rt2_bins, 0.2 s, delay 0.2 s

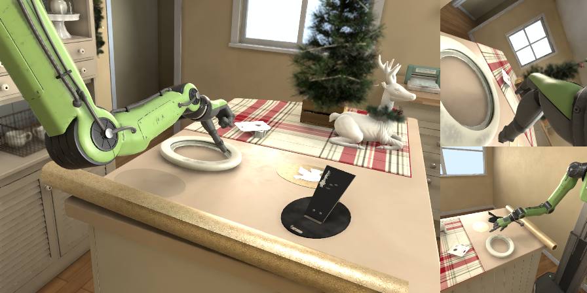R 585 -347 86, 40 -42 -81, 92 23 33, 62, tips 15 -5 124, 15 99 126, 6 44 74, -10 40 66. Camera -283 -699 443, 85 36 -39, 41 -91 5

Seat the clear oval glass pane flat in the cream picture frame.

0 131 139 123 112 147 140 91 128 128 128 128 128 128 128 128 128 128 128 128
